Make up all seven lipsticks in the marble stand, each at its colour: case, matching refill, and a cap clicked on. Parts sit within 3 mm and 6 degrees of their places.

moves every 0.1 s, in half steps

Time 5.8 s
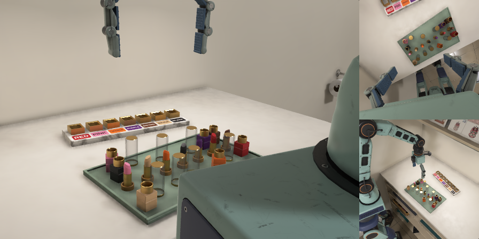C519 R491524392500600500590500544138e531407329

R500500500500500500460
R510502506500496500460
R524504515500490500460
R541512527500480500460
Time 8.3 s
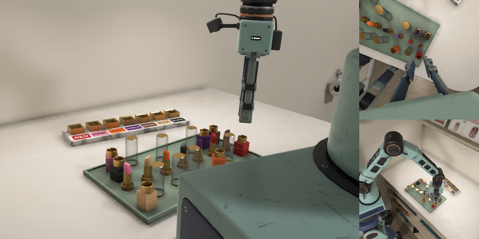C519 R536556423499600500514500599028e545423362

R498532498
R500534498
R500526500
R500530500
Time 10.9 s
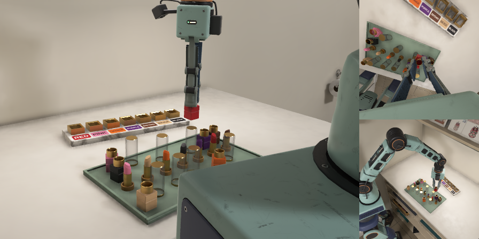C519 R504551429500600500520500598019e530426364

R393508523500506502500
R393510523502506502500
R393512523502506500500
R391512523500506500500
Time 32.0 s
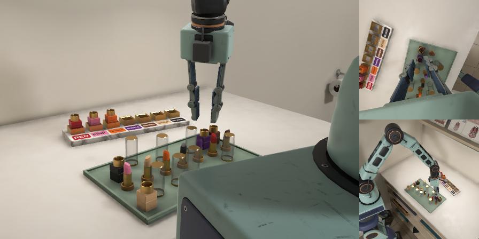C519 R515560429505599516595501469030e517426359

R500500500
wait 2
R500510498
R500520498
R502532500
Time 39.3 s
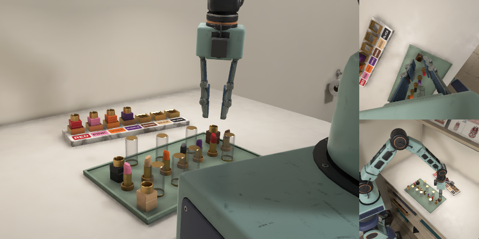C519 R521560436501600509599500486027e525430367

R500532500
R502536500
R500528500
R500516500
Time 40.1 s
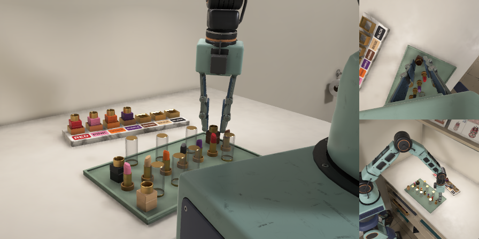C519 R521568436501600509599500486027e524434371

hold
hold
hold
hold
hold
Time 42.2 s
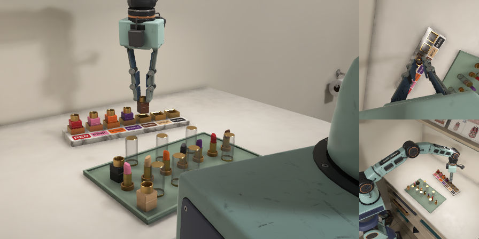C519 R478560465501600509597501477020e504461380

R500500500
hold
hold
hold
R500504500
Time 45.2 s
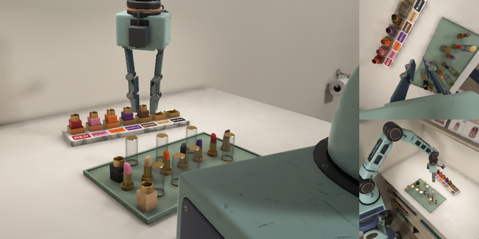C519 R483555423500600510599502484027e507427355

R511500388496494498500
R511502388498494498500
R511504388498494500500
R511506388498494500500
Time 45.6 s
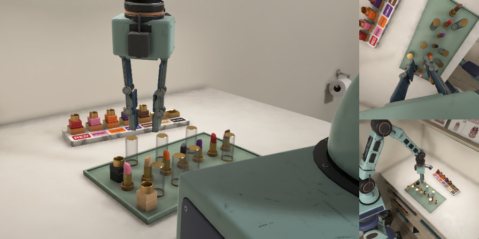C519 R485555398500600509599501489030e510418342

R511508390498492498500
R511510392498492498500
R509512410
R508514432498498500500
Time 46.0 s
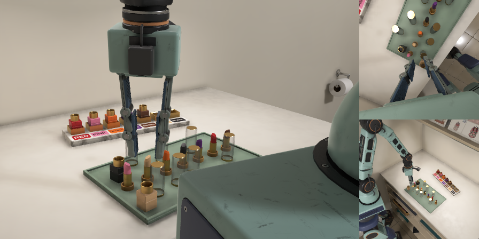C519 R487557375500600509600501494030e512412331

R505512458498498500500
R501510480
R500506494
R500502498
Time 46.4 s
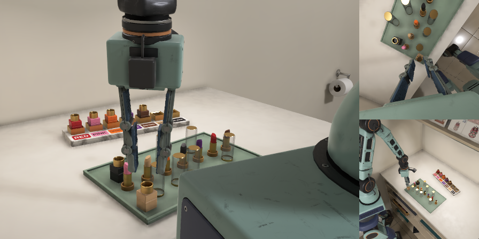C519 R488560369500600509600501494030e512412329

hold
hold
hold
R500510500
R500522500
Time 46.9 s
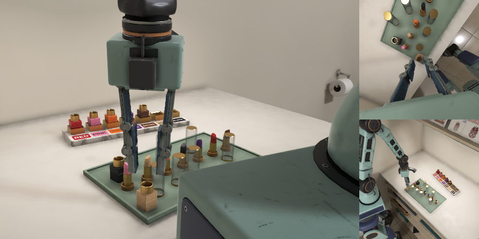C519 R488560369500600509600501494030e511412330

R500532500
R500534500
R500528500
R500518500
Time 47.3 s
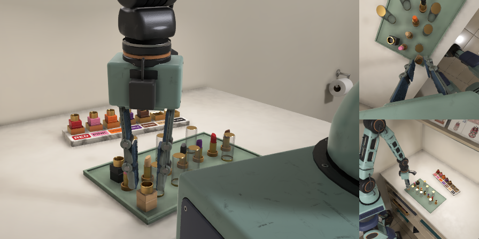C519 R488567369500600508600500494030e507416335

hold
R500502500
R500500500500500500487
hold
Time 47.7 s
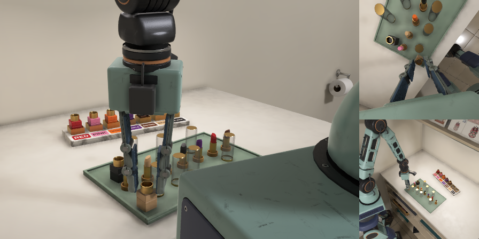C519 R488568369500600508600501494029e506417335

R500500500
hold
hold
hold
R500476500
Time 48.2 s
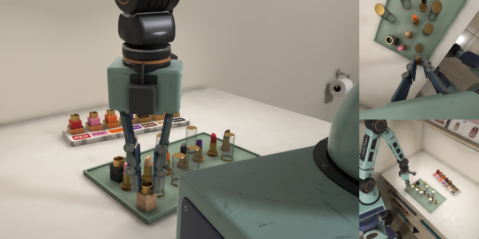C519 R488568369500600508600500494020e506417335

R500448502
R500422508
R499410522500502500500
R500424552500504500500
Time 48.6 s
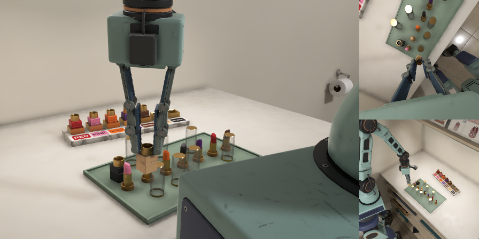C519 R488553371499600509600501494020e517410326

R500448582500506498500
R501470602498506498500
R499484608500506500500
R499494608502506500500
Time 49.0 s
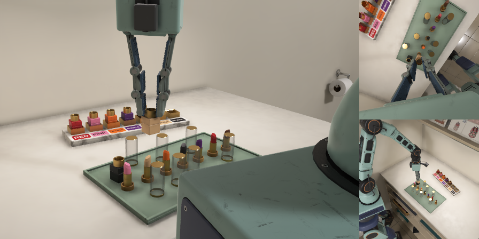C519 R488544394500600508599500489020e516411332

R499500608502506500500e468532555
R501506608502506500500
R501508606502506500500
R501510608502508502500
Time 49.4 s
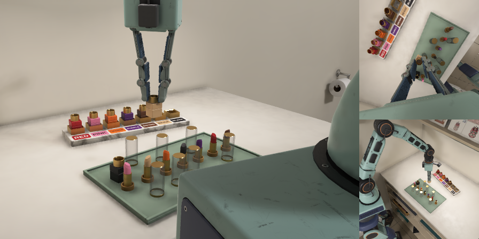C519 R488545418501600507599500484020e510420346

R499514608502506502500
R499518606502506500500
R499520604502506500500
R499522606504506500500
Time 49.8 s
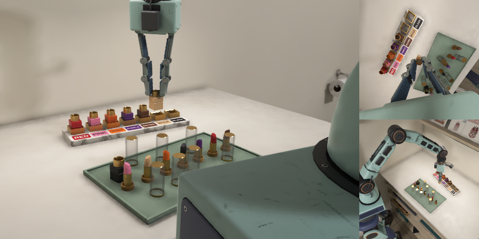C519 R488549441502600507598500479020e507433362

R499524606504506502500
R499528602502506502500
R501532600502506500500
R500532582502504500500
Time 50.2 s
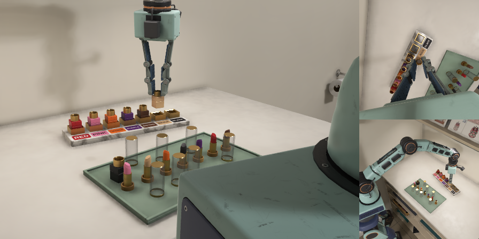C519 R488556463502600507597500475020e507452377

R498530562
R497522536504502502500
R498516516
R500506506
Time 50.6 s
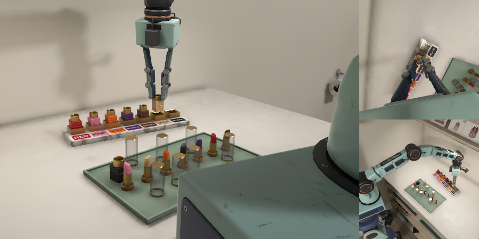C519 R487561470501600509597501474020e508464383

hold
hold
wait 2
R500504500
R500508500
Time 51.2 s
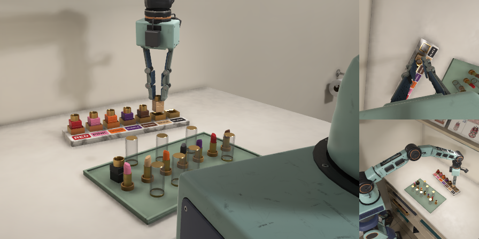C519 R487561470501600509597501474020e508464383

R500514500
R500516500
R500518500
R500518500
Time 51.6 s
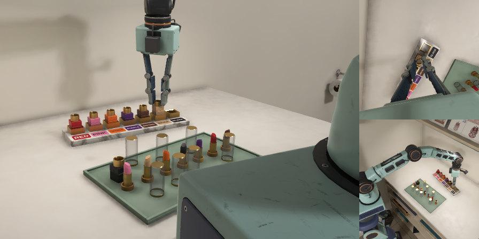C519 R487565470501600509597501474020e508466384

R500514500
R500508500
hold
hold
R500504500500500500510
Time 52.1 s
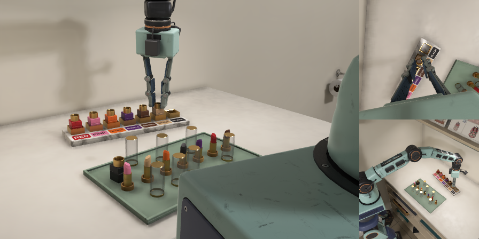C519 R487566470501600509597501474020e508466384

R500504500500500500507
hold
R500500500
R500486496
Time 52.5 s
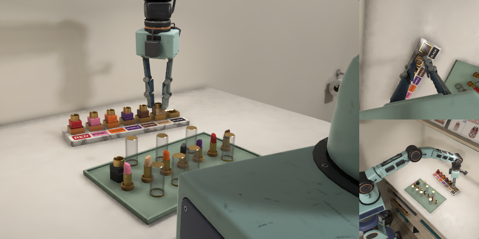C519 R487567470502600509597501474027e507467384

R498464490500498500500
R493452466500494500500
R488458430500490500500
R483470402498486500500
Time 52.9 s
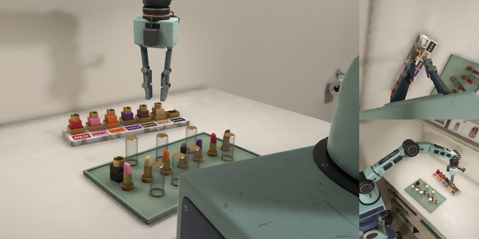C519 R486558462501600509598501478027e506454378

R481480395498486498500
R481488393498486498503
R481492393498486500503
R483496392498486500500
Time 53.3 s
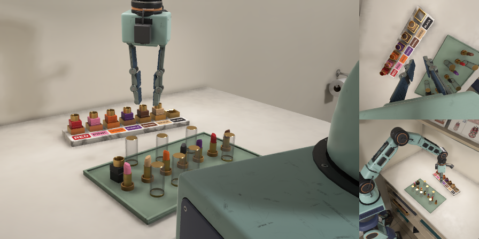C519 R482555439500600509599501489030e505436363

R483500392498484498500
R481502393498484498500
R481504393498486500500
R481508393498486500500
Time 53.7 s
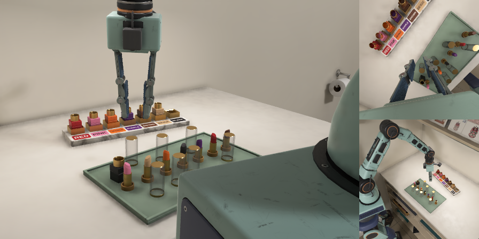C519 R478555415499600510600501501030e505425351

R481510393498484500500
R481512403498486498500
R488512422498490498500
R490514448498494500500
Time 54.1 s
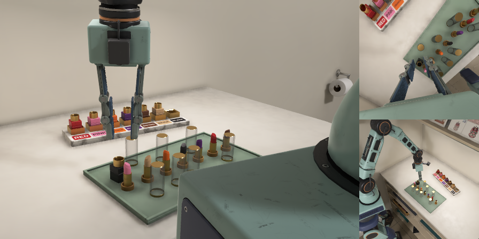C519 R475558394499600509599500511030e505420341

R495512470
R498508488
hold
hold
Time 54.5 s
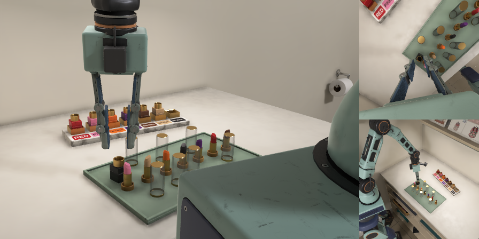C519 R474560390498600509599501512030e504420340

R500500500
hold
hold
R500510500
R500522500
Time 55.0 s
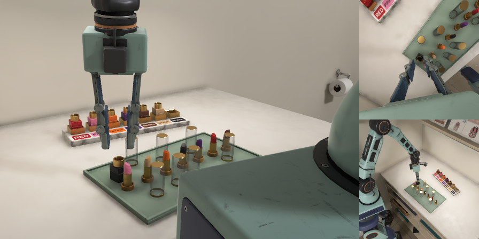C519 R474560390498600508599501512030e504420340

R500532500
R500534500
R500528500
R500518502
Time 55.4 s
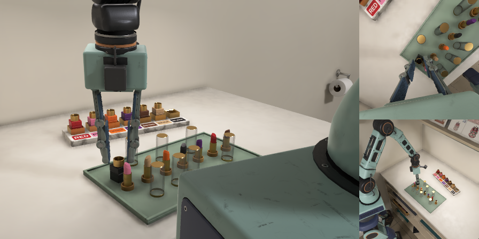C519 R474567390498600508599501512030e501424344

hold
R500502500
R500500500500500500487
hold
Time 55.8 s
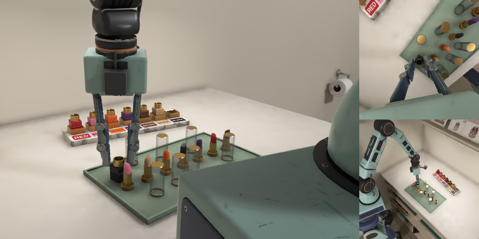C519 R474568391498600508599501512030e500424345

hold
hold
hold
hold
R500476500
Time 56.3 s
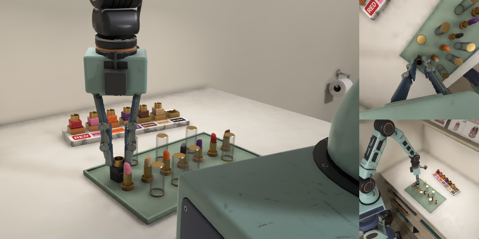C519 R474568391498600508599501512020e500424345

R500448502
R504422514500502500500
R509414532500506500500
R516428562500508500500
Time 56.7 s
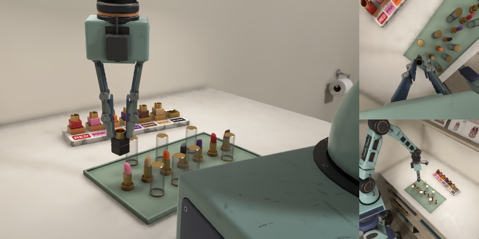C519 R475553394498600509600501510020e507418339

R523448585500510500500
R527470599500512500500
R529482601500512500500
R531490605500510498500
